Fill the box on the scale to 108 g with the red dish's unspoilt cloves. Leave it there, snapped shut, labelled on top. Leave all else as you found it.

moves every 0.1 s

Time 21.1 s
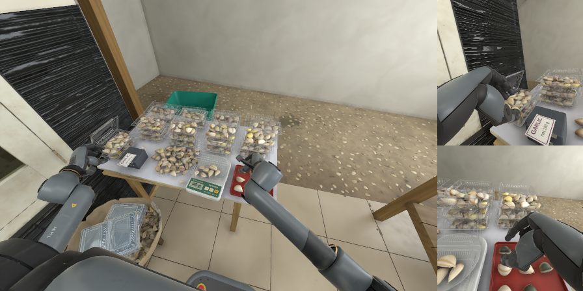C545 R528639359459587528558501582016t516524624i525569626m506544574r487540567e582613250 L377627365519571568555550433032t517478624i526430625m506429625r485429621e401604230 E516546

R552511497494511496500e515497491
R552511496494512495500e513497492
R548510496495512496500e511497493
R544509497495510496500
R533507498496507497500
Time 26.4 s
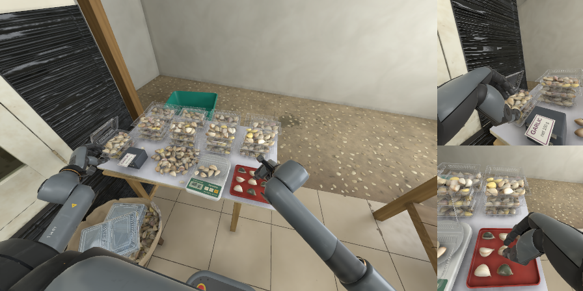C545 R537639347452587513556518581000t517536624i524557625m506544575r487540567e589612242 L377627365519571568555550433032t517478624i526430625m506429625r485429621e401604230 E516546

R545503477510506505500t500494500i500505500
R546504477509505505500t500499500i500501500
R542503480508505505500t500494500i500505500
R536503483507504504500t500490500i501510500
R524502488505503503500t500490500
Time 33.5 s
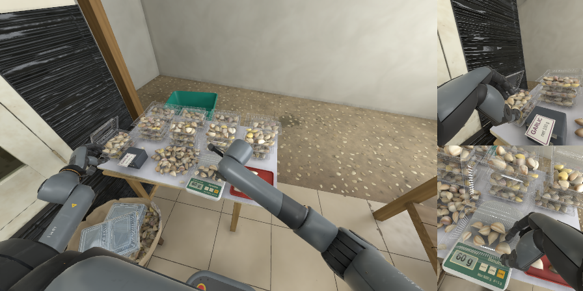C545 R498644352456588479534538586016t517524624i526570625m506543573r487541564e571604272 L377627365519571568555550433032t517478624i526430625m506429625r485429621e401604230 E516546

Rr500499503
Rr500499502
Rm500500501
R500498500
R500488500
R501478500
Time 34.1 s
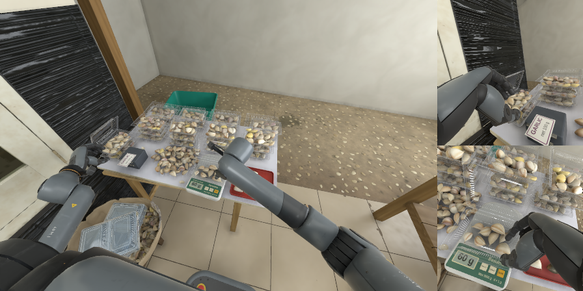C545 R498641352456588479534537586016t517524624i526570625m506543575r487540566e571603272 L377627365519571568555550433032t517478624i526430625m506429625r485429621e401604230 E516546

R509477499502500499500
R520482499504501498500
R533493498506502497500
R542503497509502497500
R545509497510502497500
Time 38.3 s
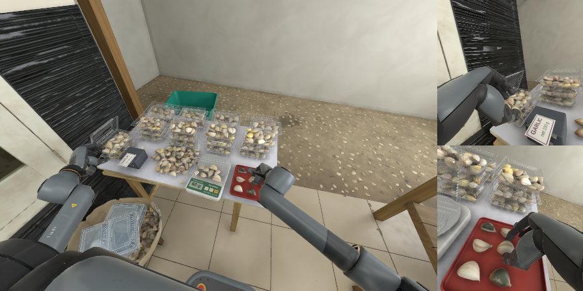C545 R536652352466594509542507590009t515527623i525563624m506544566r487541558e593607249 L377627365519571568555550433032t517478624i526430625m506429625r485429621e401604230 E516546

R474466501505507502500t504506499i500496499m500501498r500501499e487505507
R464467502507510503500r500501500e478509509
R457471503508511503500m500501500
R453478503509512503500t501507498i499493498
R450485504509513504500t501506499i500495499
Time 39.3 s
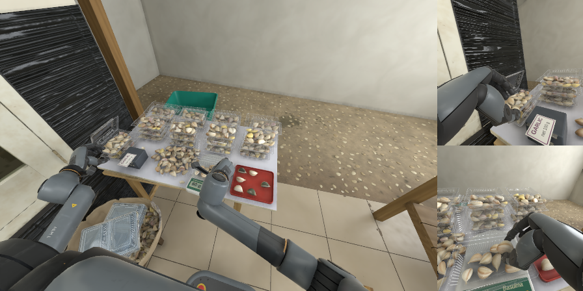C545 R495640356467583546572491568010t516527623i525564625m506545565r487542558e561615259 L377627365519571568555550433032t517478624i526430625m506429625r485429621e401604230 E516546

R498519500t502505499i500495498
R501511500t501502500i500499500m500500499
R501504500t500499500i500501501m500500501
Rt500499500i500501500m500500501
Rt500498500i500502500
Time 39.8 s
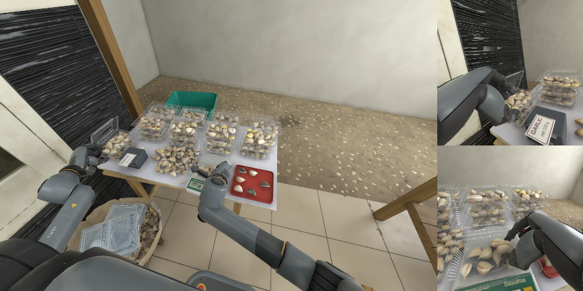C545 R495645356467582546573491568013t516526624i525565625m506545565r487542558e560615258 L377627365519571568555550433032t517478624i526430625m506429625r485429621e401604230 E516546

Rt500497500i500502500
Ri500503500
Rt500499500i500503500m500499504r500499503
Rm500499507r500499505
Rm500499507r500498506
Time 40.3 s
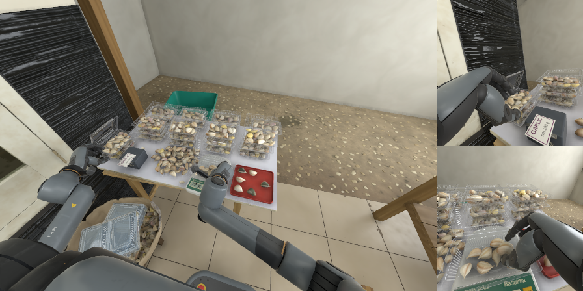C545 R495645356467582546573491568016t516524624i526569625m506544568r487541560e560615258 L377627365519571568555550433032t517478624i526430625m506429625r485429621e401604230 E516546

Rt501500500m500500505r500499505
Rm500500503r500500504
Rm500500502r500500503
hold
Rm500500501
R500498500
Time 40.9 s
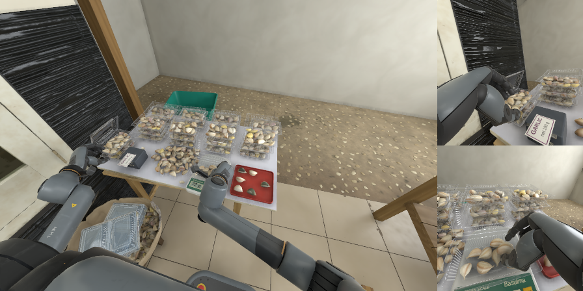C545 R495645356467582546573491568016t517524624i526569625m506543574r487540567e560615258 L377627365519571568555550433032t517478624i526430625m506429625r485429621e401604230 E516546

R500489500
R501479500t500499500
R509477501499497500500
R520482503498492500500i500501500e524497500
R532492506497488501500e537495497
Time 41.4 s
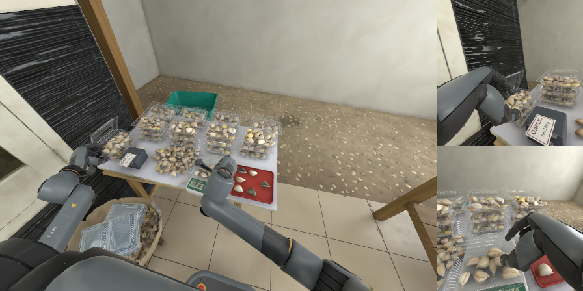C545 R498637357465583544570492571017t517523624i526569625m506544575r487540567e565614258 L377627365519571568555550433032t517478624i526430625m506429625r485429621e401604230 E516546

R540500507496485501500t500499500e543492493
R543504507496484501500e544489491
R542506507496484501500e542486492
R541508507496484501500e540483494
R542510507496484501500e539479496
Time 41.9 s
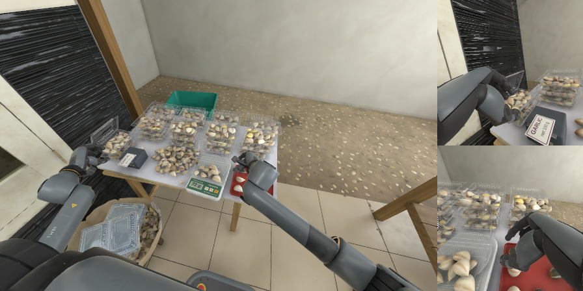C545 R518638360454585527547498588018t517522624i526570625m506544575r487540567e588608255 L377627365519571568555550433032t517478624i526430625m506429625r485429621e401604230 E516546

R542512507496484501500e537475499
R542512507496484501500e533471502
R540512507497485501500e529469505
R535511506497486501500e523471508
R526508504497490501500e515478508
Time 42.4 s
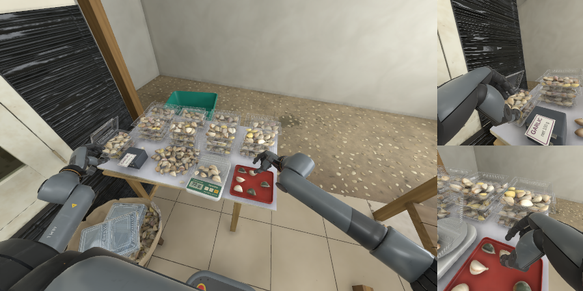C545 R540645363448585506519505598018t517522624i526570625m506544575r487540567e604593256 L377627365519571568555550433032t517478624i526430625m506429625r485429621e401604230 E516546

R515504503498495501500
R507501501499498500500
hold
hold
hold
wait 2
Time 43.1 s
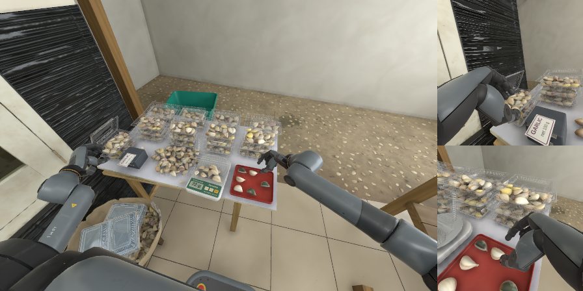C545 R546646363447585500512507599018t517522624i526570625m506544575r487540567e606589258 L377627365519571568555550433032t517478624i526430625m506429625r485429621e401604230 E516546

R496504499499503500500
R492509498498507500500t500501500i500499500
R489513498498511500500
R488515498498513500500
R490517498498511500500
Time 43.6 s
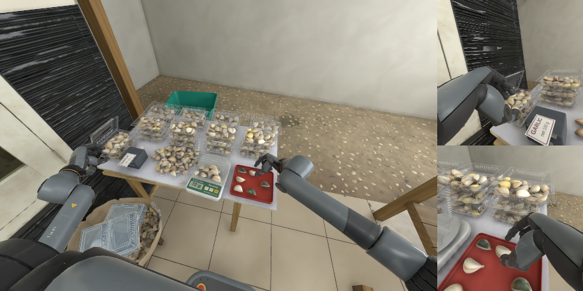C545 R542651363447585504524510597017t517523624i526570625m506544575r487540567e601597256 L377627365519571568555550433032t517478624i526430625m506429625r485429621e401604230 E516546

R493518498499507500500
R496516499
R498514500
R499508500
Ri500501500
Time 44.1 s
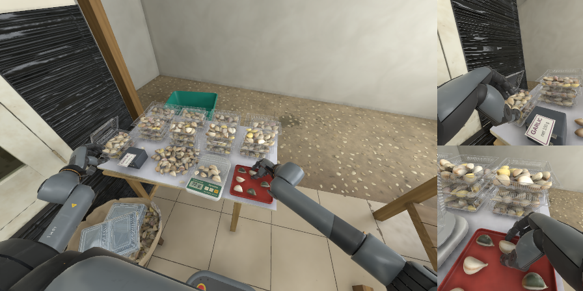C545 R539658363447585508532511594016t517523624i525569625m506544575r487540567e596602255 L377627365519571568555550433032t517478624i526430625m506429625r485429621e401604230 E516546

hold
Rt500503500i500497500
Rt500505500i500495500
Rt500505500
Rt500505500i500494500
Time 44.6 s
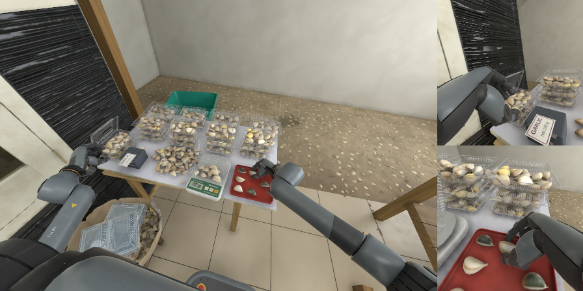C545 R539658363447585508532511594012t517527624i525566625m506544575r487540567e596602255 L377627365519571568555550433032t517478624i526430625m506429625r485429621e401604230 E516546

Rt500505500i500499500
Rt500504499i500495499
Rt500508498i499490497m500500497r500500497
Rt501512496i499485495
Ri499487495m500500497r500500497
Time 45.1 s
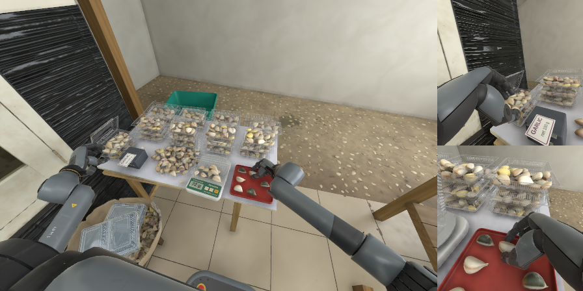C545 R539658363447585508532511594009t517528623i525564625m506544572r487540564e596602255 L377627365519571568555550433032t517478624i526430625m506429625r485429621e401604230 E516546

Rt501514496i499486495m500500497r500500497
Ri499487496m500500497r500500497
Rm500500497r500500497
hold
R501501500m500500497r500500497
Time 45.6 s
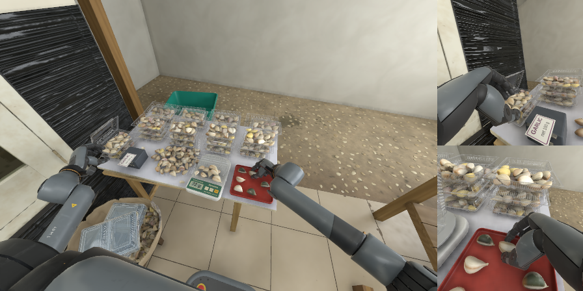C545 R539658363447585508532511594009t517528623i525563625m506544568r487540560e596602255 L377627365519571568555550433032t517478624i526430625m506429625r485429621e401604230 E516546

R501492500
R498480499500501500500
R486470498500506499500t502509498i499491497m500500497r500501499e500499502
R473467496500511498500t502506499i499494498m500501498e490505504
R463468495500515498500i499493498r500502500e478512508
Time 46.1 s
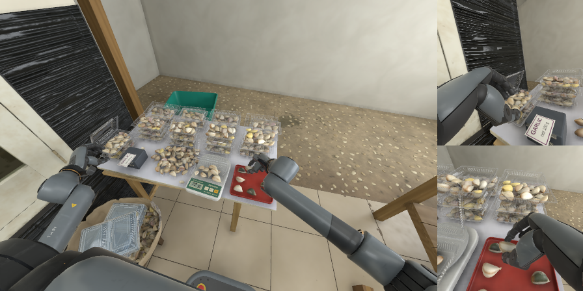C545 R532645362450586514543511590009t516528623i525564625m506544564r487541558e595602256 L377627365518571568555550433032t517478624i526430625m506429625r485429621e401604230 E516546

R458472495500518498500t502508499i499491498r500502499e469515512
R453478494500518498500t502510498i499490497e462514516
R450484493500518498500t503511498i499489497m500500499e456512519
R447492493500518498500t503512497i499487496e450509519
R444498493500518498500t503514496i499486495e444505519
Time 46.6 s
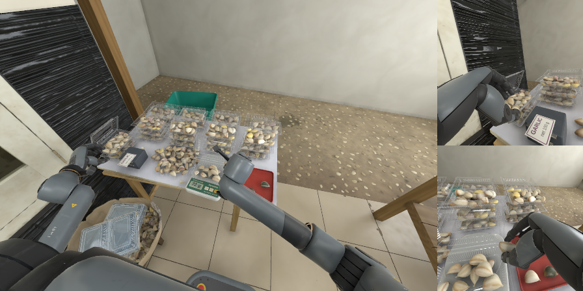C545 R506637359460587529571509570009t516528623i525564625m506545563r486543557e574609264 L377627365518571568555550433032t517478624i526430625m506429625r485429621e401604230 E516546

R443501493500518498500e441500518
R446502493500517498500e445493519
R458507494500513498500t503513497e461487520
R472514496500509499500e477485518
R487519499500505500500e492488513
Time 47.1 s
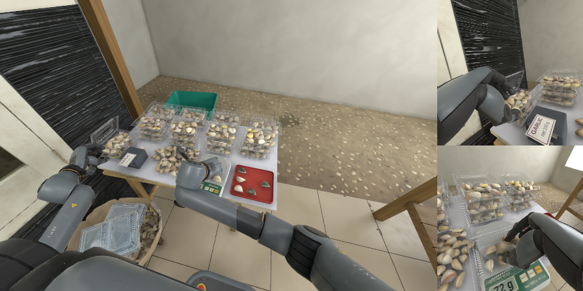C545 R484640356472588538586506550009t516528623i525564625m506545563r486543557e550604274 L377627365519571568555550433032t517478624i526430625m506429625r485429621e401604230 E516546

R497518500t502510498i499490497e501492508
R501511500t501504499i500497499e504497504
Rt500499500i500501500
Rt500499500i500501500
Rt500498500i500501500
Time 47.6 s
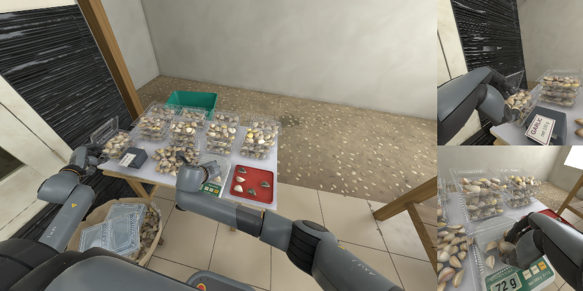C545 R483645356472588538587507549012t516527624i525566625m506545563r486543557e550602276 L377627365519571568555550433032t517478624i526430625m506429625r485429621e401604230 E516546

Rt500498500i500502500
Rt500497500i500503500
Ri500503500m500500502r500499501
Rt501498500m500500506r500499505
Rr500497506
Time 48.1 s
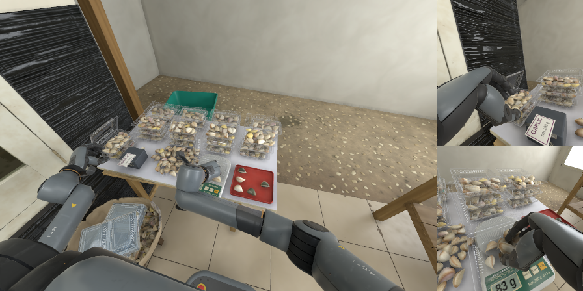C545 R483645356472588538587507549016t516524624i525569625m506544567r487542560e550602276 L377627365519571568555550433032t517478624i526430625m506429625r485429621e401604230 E516546

Rm500500506r500498507
Rm500500505r500499505
Rm500499505
Rr500500502
Rm500500502
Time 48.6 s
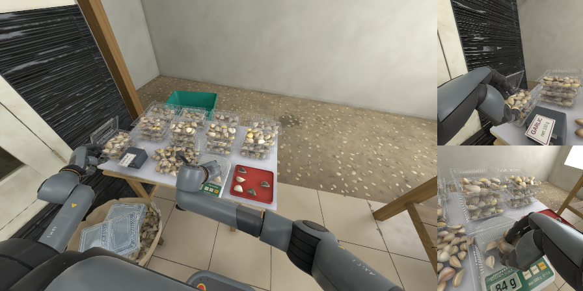C545 R483645356472588538587507549016t517523624i525569625m506543574r487540566e550602276 L377627365519571568555550433032t517478624i526430625m506429625r485429621e401604230 E516546

R500498500r500500501
R500489500e504494506
R501481500500499500500e510489511
R511480499500496500500e521492508
R522483499501492501500
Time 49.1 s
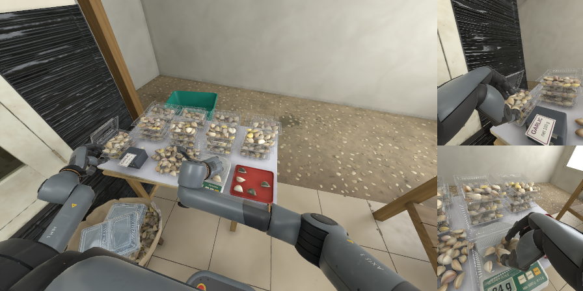C545 R486638356470588537584506553016t517523624i525569625m506544575r487540567e555600279 L377627365519571568555550433032t517478624i526430625m506429625r485429621e401604230 E516546

R534490499501488501500
R541499498501485501500i500501500
R544502497501483502500
R545503497501483502500
R544506498501484501500
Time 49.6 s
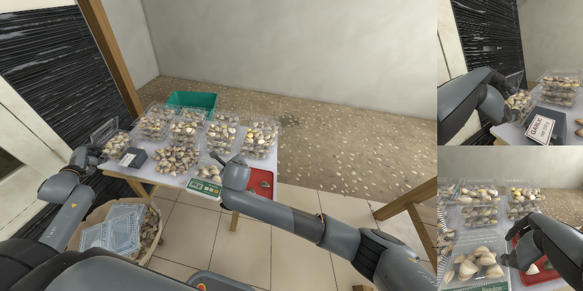C545 R508637354458586528565507575017t517523624i526570625m506544575r487540567e583599271 L377627365519571568555550433032t517478624i526430625m506429625r485429621e401604230 E516546

R544510498501484501500
R543515498501484502500
R539520498501485502500e535485477
R530518498501488501500
R520512499500492501500
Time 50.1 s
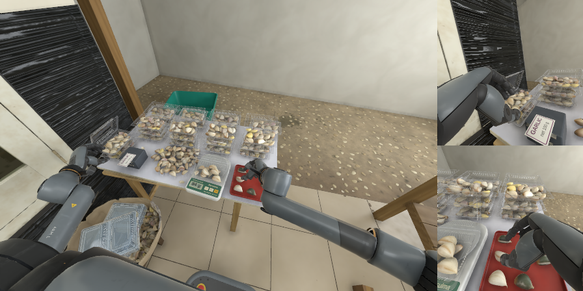C545 R526645353450585518545507589017t517523624i526570625m506544575r487540567e603593258 L377627365519571568555550433032t517478624i526430625m506429625r485429621e400603230 E516546

R510506500
hold
R500500500
hold
R499502500
R492509501499501500500
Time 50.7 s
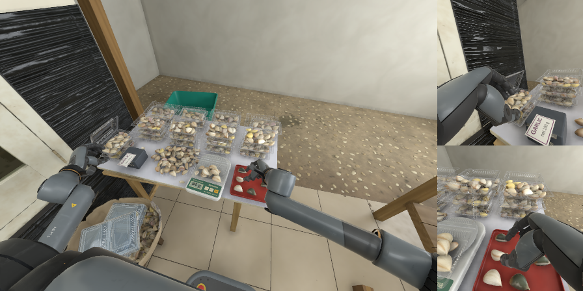C545 R529647353449585517542508590017t517523624i526570625m506544575r487540567e605592257 L377627365519571568555550433032t517478624i526430625m506429625r485429621e401604230 E516546

R486517502497502501500
R487521502497502501500
R491521502498501500500
R495518501
R498514501
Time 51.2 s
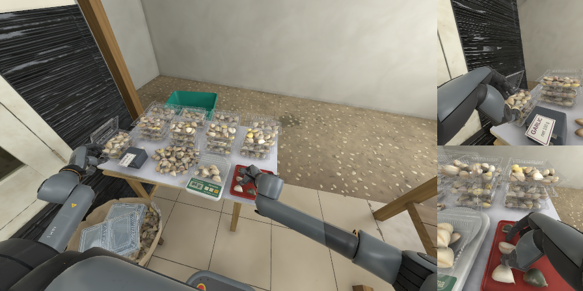C545 R524657354449585514544511589017t517523624i526570625m506544575r487540567e598598259 L377627365519571568555550433032t517478624i526430625m506429625r485429621e401604230 E516546

R500508500
hold
hold
Rt500503500i500498500
Rt500505500i500495500
hold
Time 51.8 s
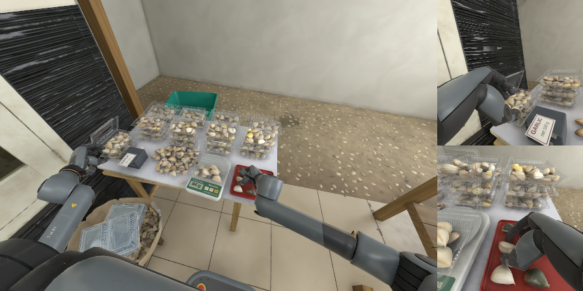C545 R523658354449585515544511589013t517525624i525567625m506544575r487540567e597598259 L377627365519571568555550433032t517478624i526430625m506429625r485429621e401604230 E516546

Rt500505500i500495500
Rt500505500i500495500
Rt500505500i500497500
Rt500504499i500496499
Rt500508497i499492497m500500498r500500498
Rt500513496i499488496m500500497r500500497
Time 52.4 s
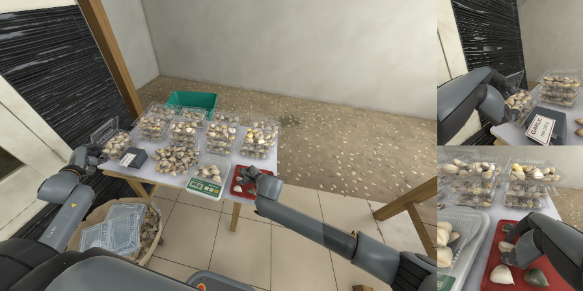C545 R523658354449585515544511589010t518527624i525564625m506544574r487540566e597598259 L377627365519571568555550433032t517478624i526430625m506429625r485429621e401604230 E516546

Rt500515496i499488496
Rt500514496m500500497r500500497
Rm500500497r500500497
Rm500500497
Rm500500497r500500497
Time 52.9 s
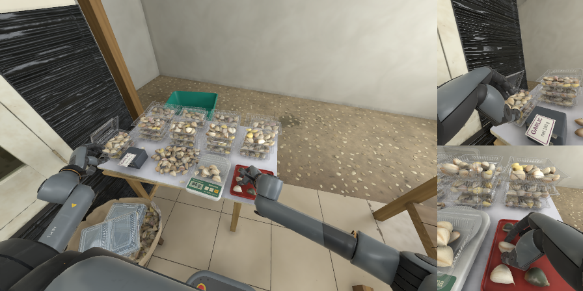C545 R523658354449585514544511589009t517528623i525563625m506544569r487540561e597598259 L377627365519571568555550433032t517478624i526430625m506429625r485429621e401604230 E516546

hold
R501501500m500500497r500500497
R501493500e504494502
R500481501t501513497m500500497r500501498e507490504
R495467501t503509499i499492498m500500497e507487508
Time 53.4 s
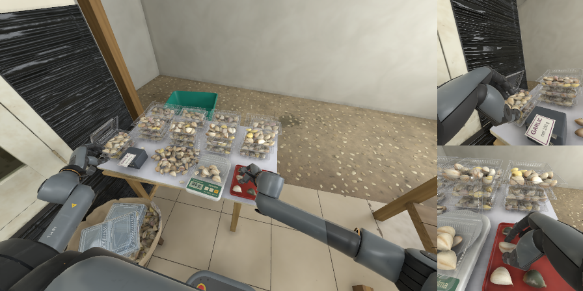C545 R523653354449585514544511589008t515528623i525563625m506544565r487541558e598596260 L377627365519571568555550433032t517478624i526430625m506429625r485429621e401604230 E516546

R488458502500498499500t504506500i500495499m500501498r500501499
R477459504500497497500t503506499m500501500r500501500
R466466505500497497500m500500501
R456480506501497497500m500500502r500501501e475498527
R450493508501497498500e467501528
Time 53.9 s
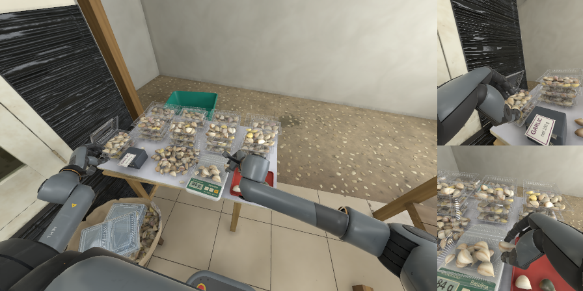C545 R506637356452587513540508591010t517528624i525564625m506545565r487542558e593592270 L377627365518571568555550433032t517478624i526430625m506429625r485429621e401604230 E516546

R448499508500497498500e461503526
R447501508500497498500i499493498e458502524
R447501508501497498500t501508498i499492497m500500499e456500522
R451502507501498498500t502509498i499491497r500500499e457498518
R464508505501498499500t502511498i499490497m500500498
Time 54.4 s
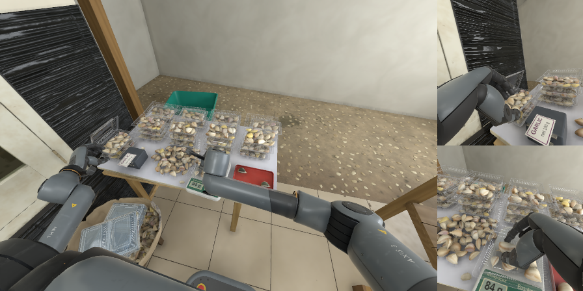C545 R481637360455589511536507593009t516528624i525563625m506545565r487542558e571592283 L377627365518571568555550433032t517478624i526430625m506429625r485429621e401604230 E516546

R479516503t502512497i499489497
R492520501500500500500t503513496i499488496r500501499
R498518500500500500500t502510498i499490497
R500510500t501503499i500497499r500499500
R501503500t500499500i500501500r500499501
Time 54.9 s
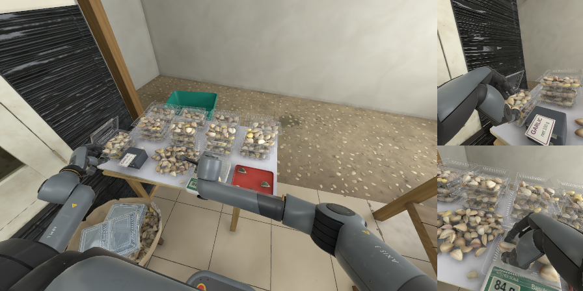C545 R475645361455589511535506594010t516528624i525564625m506545564r486542557e564594283 L377627365519571568555550433032t517478624i526430625m506429625r485429621e401604230 E516546

Rt500499500i500502500
Rt500498500i500502500
Rt500497500i500502500
Rt500496500i500503500
Rm500499505r500499503
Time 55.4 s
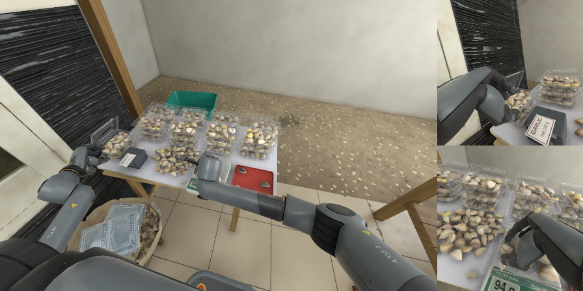C545 R475646361455589511535506594016t516524624i525568625m506545564r487542558e564595283 L377627365519571568555550433032t517478624i526430625m506429625r485429621e401604230 E516546

Ri500502500m500498507r500499505
Rt501500500m500498508r500498506
Rm500500506r500499505
Rm500501504r500500504
hold
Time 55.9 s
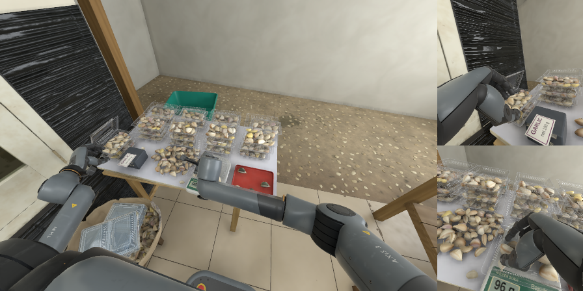C545 R475646361455589511535506594016t517523624i526569625m506543573r487540565e564595283 L377627365519571568555550433032t517478624i526430625m506429625r485429621e401604230 E516546

Rm500501502
Rr500500501
R500498500
R500489500
R502480499
R512478495500501499500e515493503
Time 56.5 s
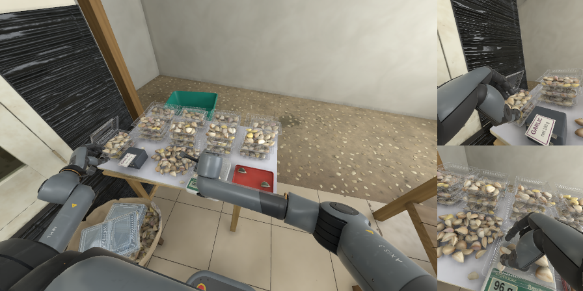C545 R476640361455589511535506594016t517523624i526569625m506544575r487541567e565594283 L377627365519571568555550433032t517478624i526430625m506429625r485429621e401604230 E516546

R524481491500502498500e525494499
R537490487499502497500e533498491
R545499483499502497500e538501484
R549502481499503497500e541500480
R550503481499503496500e539499478
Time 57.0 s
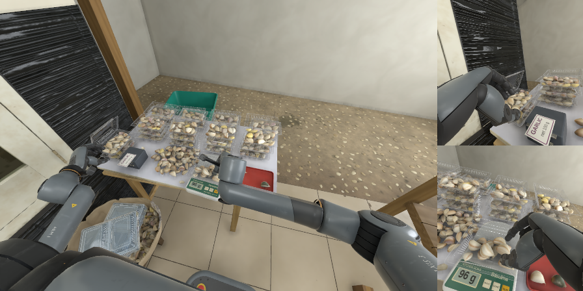C545 R498636353461591512540505592016t517523624i526569625m506544575r487541567e583592278 L377627365519571568555550433032t517478624i526430625m506429625r485429621e401604230 E516546

R550505481499503496500e538497476
R548508482499503497500e535496474
R545515483499503497500e530497473
R541521484499502497500e525499474
R531519488500502497500e517500480
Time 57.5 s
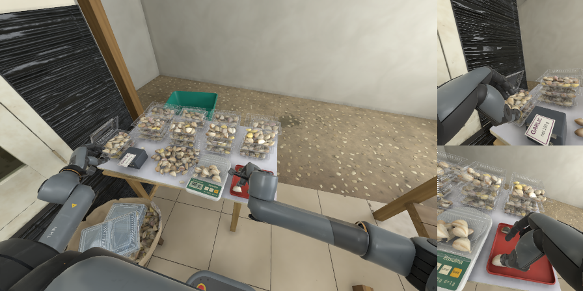C545 R521643344466593513544504590016t517523624i526569625m506544575r487541567e601591264 L377627365519571568555550433032t517478624i526430625m506429625r485429621e401604230 E516546

R520514492
R509507497
R503503499
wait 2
R500500500
R499501500
